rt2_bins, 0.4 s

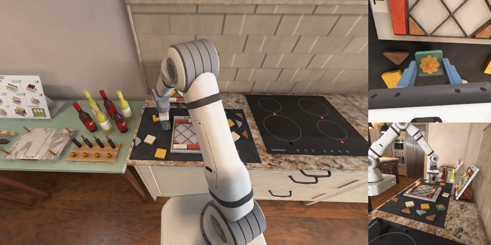R 559 205 966, 1 0 -100, -100 -2 -1, 49. Base. Camera 2 144 1603, 66 -5 -75, -8 -100 0

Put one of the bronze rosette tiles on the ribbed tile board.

0 102 63 133 129 127 217 164 128 128 128
